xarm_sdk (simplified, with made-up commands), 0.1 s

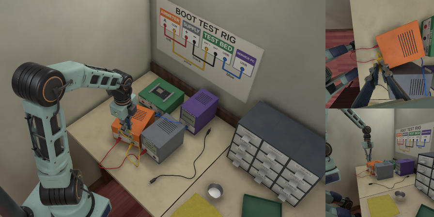R 398 -19 911, 0 0 -100, 99 -13 0, 11. Base. Camera -216 -428 1902, 60 24 -76, 38 -92 1
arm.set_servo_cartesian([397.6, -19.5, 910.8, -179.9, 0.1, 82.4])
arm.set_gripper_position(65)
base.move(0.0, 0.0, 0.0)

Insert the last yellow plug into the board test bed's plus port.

arm.set_servo_cartesian([421.3, -9.2, 910.3, -180.1, 0.0, 91.7])
arm.set_gripper_position(33)
